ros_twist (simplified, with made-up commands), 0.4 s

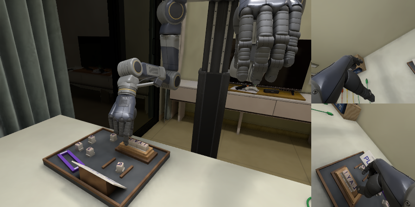R 449 -249 87, 0 0 -100, 98 22 0, 22, tips 15 21 124, 15 73 126, 6 43 74, -10 41 64, -21 39 59. L 583 35 354, 0 0 -100, -100 0 0, 96, tips 15 12 123, 21 -106 124, 4 -106 125, -13 -107 122, -28 -104 102. Base. Camera 910 -12 395, -90 -28 -34, -31 95 2

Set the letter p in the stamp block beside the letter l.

right_twist: {linear: {x: 0.037, y: 0.003, z: 0.000}, angular: {x: -0.01, y: 0.01, z: 0.69}}
right_gripper: {position: 0.022}
right_thumb: {thumb_x: 0.000, thumb_y: 0.000, thumb_z: 0.000}
right_index: {index_x: 0.000, index_y: 0.000, index_z: 0.000}
right_middle: {middle_x: 0.000, middle_y: 0.000, middle_z: 0.000}
right_ring: {ring_x: 0.000, ring_y: -0.003, ring_z: 0.002}
right_little: {little_x: 0.000, little_y: 0.000, little_z: 0.000}
left_twist: {linear: {x: 0.000, y: -0.001, z: 0.000}, angular: {x: 0.00, y: 0.00, z: 0.00}}
left_gripper: {position: 0.096}
left_thumb: {thumb_x: 0.000, thumb_y: 0.000, thumb_z: 0.000}
left_index: {index_x: 0.000, index_y: 0.000, index_z: 0.000}
left_middle: {middle_x: 0.000, middle_y: 0.000, middle_z: 0.000}
left_ring: {ring_x: 0.000, ring_y: 0.000, ring_z: 0.000}
left_little: {little_x: 0.000, little_y: 0.000, little_z: 0.000}
cmd_vel: {linear: {x: 0.000, y: 0.000}, angular: {z: 0.000}}
